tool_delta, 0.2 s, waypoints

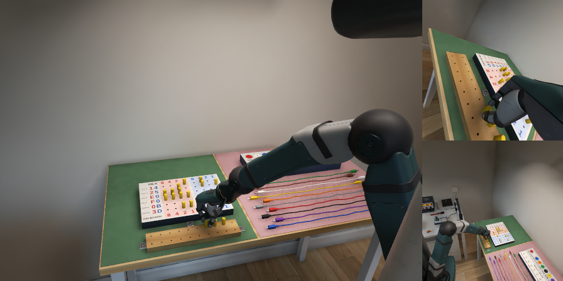R 4 648 712, 0 100 0, -72 0 70, 5, tips 15 32 124, 15 61 125, 6 44 74. Camera 692, 1 45 89, 100 -3 0

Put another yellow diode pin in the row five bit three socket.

R500500500500500500495t500504500i500496500m500500500
